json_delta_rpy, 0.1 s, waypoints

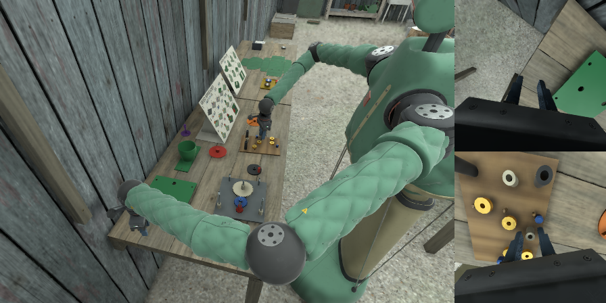R 551 -324 37, 0 0 -100, 47 -88 0, 30. L 891 479 122, 0 0 -100, 33 -94 0, 30. Base. Camera 484 890 944, 17 -73 -66, -97 -24 2

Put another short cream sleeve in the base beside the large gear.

{"right": {"position": {"x": -0.5, "y": 0.3, "z": -2.9}}, "left": {"position": {"x": -0.1, "y": 0.1, "z": -0.1}}, "base": {"forward": 0.0, "left": 0.1, "turn_left": 0.0}}
